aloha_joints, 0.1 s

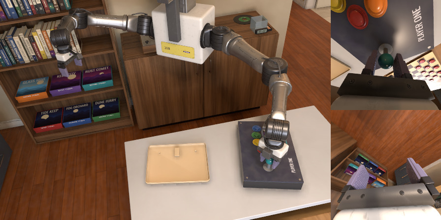R joints 115 56 -102 93 105 -97 122, 534 -360 1090, 1 2 -100, 100 7 2, 94. L joints 90 63 -94 52 -87 87 152, 550 647 922, 0 0 -100, 29 96 0, 41. Torso joints 335. Base. Camera 1331 727 1860, -62 -43 -66, -49 86 -10
[1.574, 1.103, -1.646, 0.914, -1.527, 1.513, 2.660, 0.44, 2.016, 0.979, -1.786, 1.619, 1.828, -1.694, 2.130, 1.00, 0.335, 0.000, 0.000, 0.000]

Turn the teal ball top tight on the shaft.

[1.571, 1.102, -1.639, 0.913, -1.531, 1.515, 2.931, 0.24, 2.016, 0.979, -1.786, 1.619, 1.828, -1.694, 2.130, 1.00, 0.335, 0.000, 0.000, 0.000]
